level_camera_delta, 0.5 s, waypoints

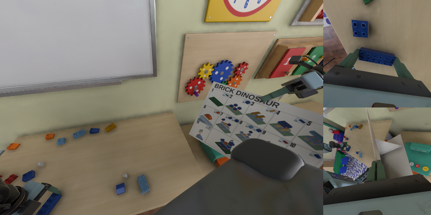R 400 244 340, -72 68 10, 56 49 67, 3. L -436 544 59, 1 100 0, 22 0 98, 95. Base. Camera 564, 0 65 76, 100 0 0

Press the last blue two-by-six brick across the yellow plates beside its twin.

R500500500500500500497 L490468498500505500490
